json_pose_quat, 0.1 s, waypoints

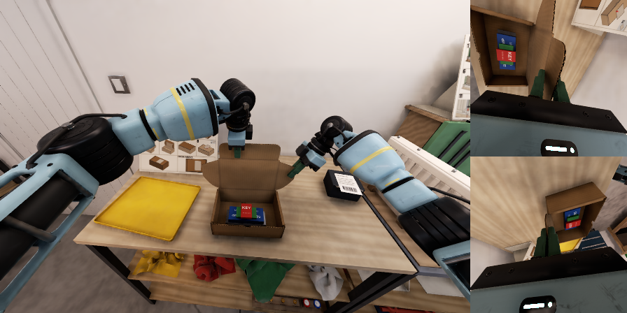R 622 -162 1013, -7 51 -86, -100 -2 7, 2. L 618 39 1102, 29 0 -96, 96 3 29, 17. Base. Head 5 35. Camera 161 8 1403, 82 7 -57, 9 -100 0
{"right": {"position": [0.622, -0.162, 1.013], "rotation": [0.161, -0.683, 0.681, 0.211], "gripper": 0.002}, "left": {"position": [0.618, 0.039, 1.102], "rotation": [0.103, 0.690, 0.709, 0.104], "gripper": 0.017}, "base": [0.000, 0.000, 0.000], "head": [0.087, 0.611]}

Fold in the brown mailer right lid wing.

{"right": {"position": [0.622, -0.163, 1.013], "rotation": [0.157, -0.686, 0.680, 0.208], "gripper": 0.000}, "left": {"position": [0.612, 0.039, 1.098], "rotation": [0.175, 0.676, 0.693, 0.180], "gripper": 0.006}, "head": [0.090, 0.612]}
